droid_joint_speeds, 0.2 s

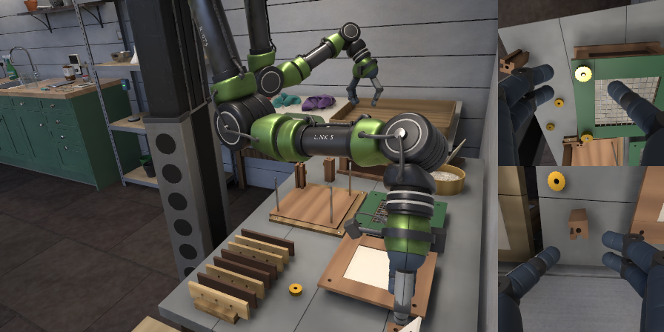R joints 28 11 89 -36 -83 -114, 471 -503 139, 0 0 -100, 9 100 0, 41, tips 0 -30 145, 12 29 146, -12 29 146. L joints 39 -5 118 37 -94 121, 403 399 205, 0 0 -100, 88 -47 0, 53, tips 0 36 145, 12 -35 147, -12 -35 147. Torso joints 816. Base. Camera 415 -953 565, -31 86 -40, 95 29 -10

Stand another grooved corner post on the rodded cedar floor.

[0.02, -0.02, -0.28, -0.02, 0.25, 0.16, 0.67, 0.000, 0.000, 0.000, 0.000, 0.000, 0.000, 0.000, 0.000, 0.000, 0.00, -0.01, 0.01, 0.00, 0.00, 0.00, 0.57, 0.000, 0.000, 0.000, 0.000, 0.000, 0.000, 0.000, 0.000, 0.000, 0.000, 0.000, 0.000, 0.00]
